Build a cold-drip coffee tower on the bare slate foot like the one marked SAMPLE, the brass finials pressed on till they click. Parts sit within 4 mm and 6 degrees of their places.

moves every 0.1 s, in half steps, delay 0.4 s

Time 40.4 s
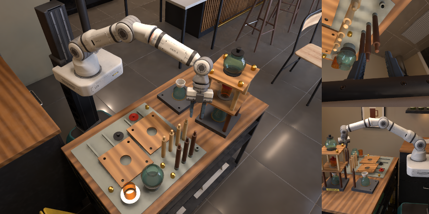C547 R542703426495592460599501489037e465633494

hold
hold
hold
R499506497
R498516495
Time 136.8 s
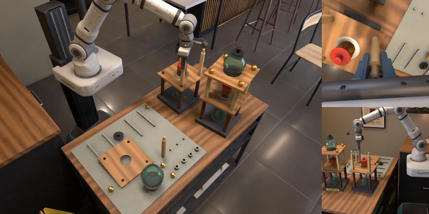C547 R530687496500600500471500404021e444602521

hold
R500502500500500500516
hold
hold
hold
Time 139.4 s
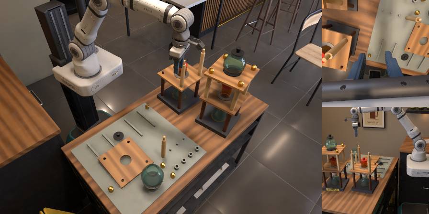C547 R521665462500600501457501410037e439603508

R478580428497510501500
R479580431497508501500
R480580432500508500500
R480582432500508500500
R480582437498508499500
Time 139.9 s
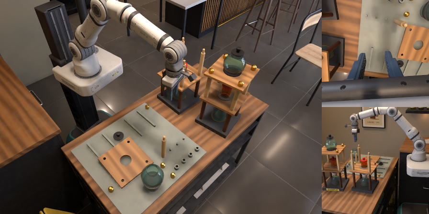C547 R514687439500600501448501415037e442609496

R482572445498506499500
R484558455498504499500
R489544466500504500500
R494528478
R497514489
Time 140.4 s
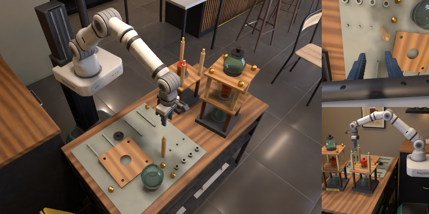C547 R509710421500600501442500419037e445620484

hold
hold
hold
hold
R500508500
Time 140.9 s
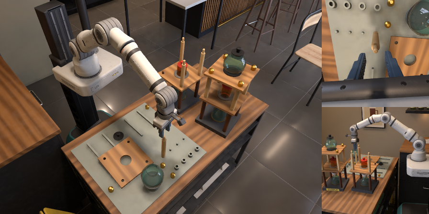C547 R507719414500600501440500420037e446627477

R500518500
R500534500
R500548500
R499556502
R502558501
R500554500
R500546500
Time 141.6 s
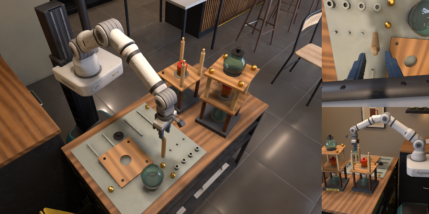C547 R507722414500600501440500420037e447629476

R499532502
R499520502
hold
hold
hold
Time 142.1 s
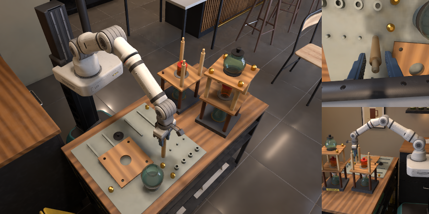C547 R507736414500600501440500420037e450635474

hold
R500500500
R500500500500500500463
hold
hold
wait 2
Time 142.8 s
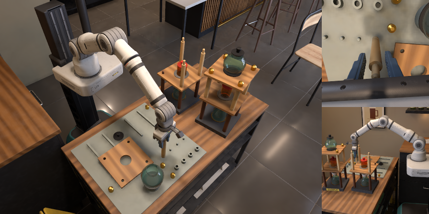C547 R507740415500600501440500420037e450636473

hold
R500494500
R500484500
R500470500
R499458502
R499446513
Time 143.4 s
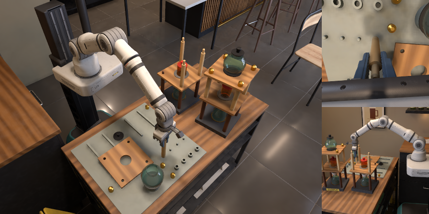C547 R507740415500600501440500420021e450636473

R500436537
R498430561
R498432579
R498436586
R500440591
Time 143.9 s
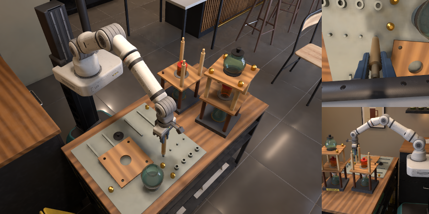C547 R507731416500600501440500420021e448631475

R500444596
R500446596
R500448596
R500448596
R499450598
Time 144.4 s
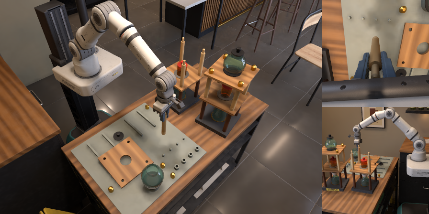C547 R506714436500600500440500420021e443613491

R498452599
R498452599
R499452598
R499454598
R501456598
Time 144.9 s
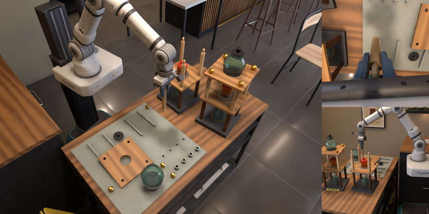C547 R506699462500600500440500420021e435601508

R500456600
R500456600
R499456598
R500458596
R498464586
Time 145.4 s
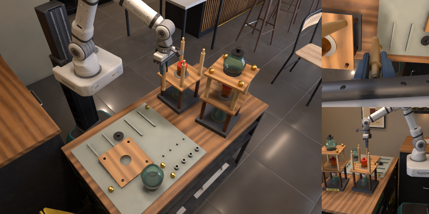C547 R505687489500600500440500420021e425593522

R499470572
R502478551
R501486532
R499494518
hold
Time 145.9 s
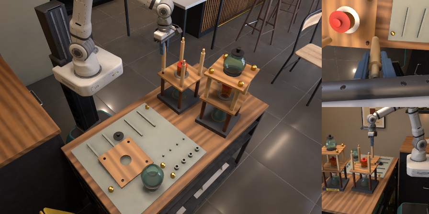C547 R504676515500600500440500420021e417589531

R500498500
hold
hold
R500510500
R500524500
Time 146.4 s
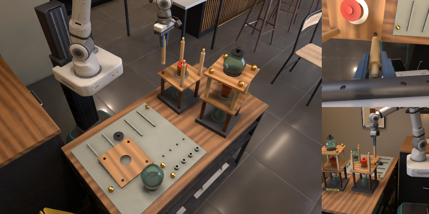C547 R504672523500600500440500420021e415589533

R500540500
R500550500
R500544500
R500532500
R500522500
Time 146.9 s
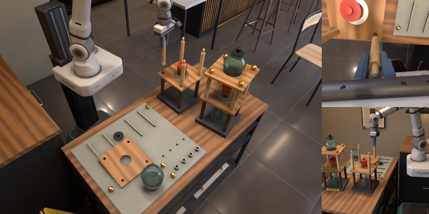C547 R504675523500600500440500420021e416589533

R498518499
R500518500
R500520500
R500520500
R500518500
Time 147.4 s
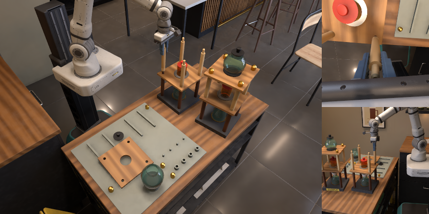C547 R504685523500600500440500420021e419590533

hold
R500502500
hold
hold
R500502500500500500540
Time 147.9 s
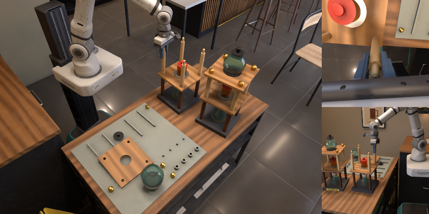C547 R504690523499600500440500420021e421590533

R500502500500500500540
R500500500500500500540
R500498500500500500540
R500498500500500500540
R500500500500500500539
hold
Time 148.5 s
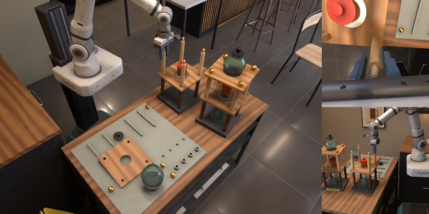C547 R504691523499600500440500420037e421590533

hold
hold
hold
hold
hold
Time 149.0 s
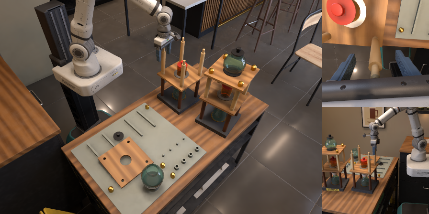C547 R504691523499600500440500420082e421590533

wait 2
R500494500
R500484500
R500464500
R498442499
R493426487
R486416467500502500500
R476430444
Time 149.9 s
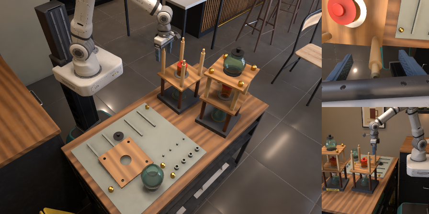C547 R504690523499600500440500420089e421590533

R466460422501502503500
R459492409501502503500
R459514404
R458528406499504502500
R459536409
